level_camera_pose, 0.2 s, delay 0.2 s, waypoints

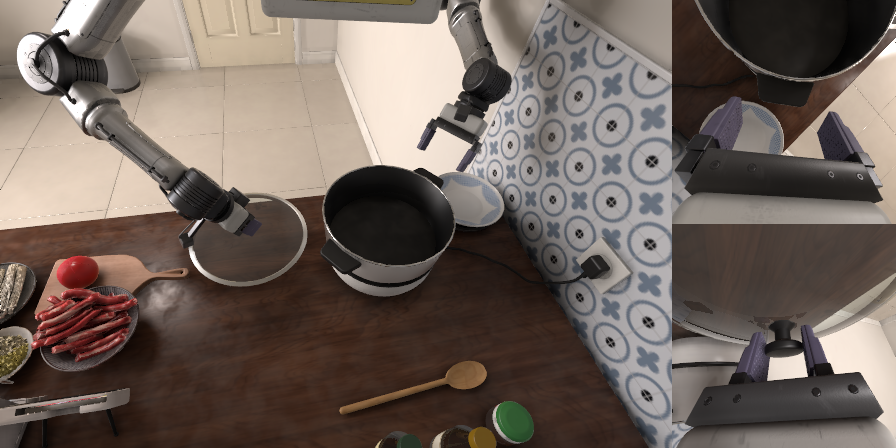R -179 617 491, 33 88 35, -72 0 69, 41. L 267 506 613, -39 82 -41, -73 0 68, 94. Base. Camera 705, 3 78 62, 100 -4 0
R455654373533588535428500569041 L567626403461582459427500568094 B500500500

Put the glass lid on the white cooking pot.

R452629373533588535428500569032 L567627403461583460428500569094
